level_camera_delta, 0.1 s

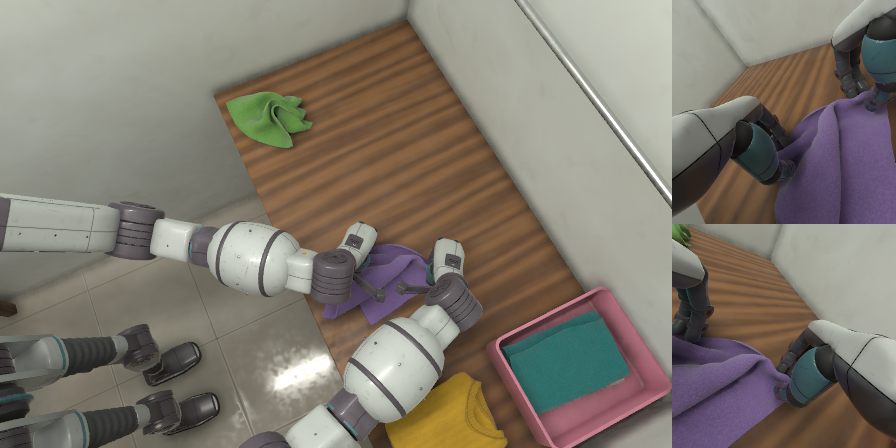R 235 1126 281, -4 100 5, 36 -3 93, 19, tips 21 36 153, 30 74 155, 6 77 154. L 61 1125 312, 6 100 1, -32 3 -95, 27, tips 21 -34 153, 30 -81 154, 6 -81 154. Base. Camera 1148, 0 94 33, 100 0 0

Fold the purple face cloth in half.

R500501497501499499493t500503500i500494499m500495500 L499502497501501500494t500498500i500504500m500504500
